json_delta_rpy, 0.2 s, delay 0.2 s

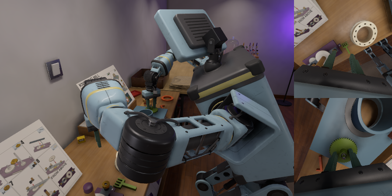R 467 -218 92, 2 0 -100, 70 71 1, 36. L 485 309 212, -1 0 -100, -72 -70 1, 42. Base. Camera 168 761 620, 29 -86 -41, -95 -30 -4

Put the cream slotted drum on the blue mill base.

{"right": {"position": {"x": 0.1, "y": 0.0, "z": 17.9}}, "left": {"position": {"x": 1.8, "y": -11.9, "z": -6.1}, "rotation": {"roll": 0.0, "pitch": 0.0, "yaw": -1.0}}}
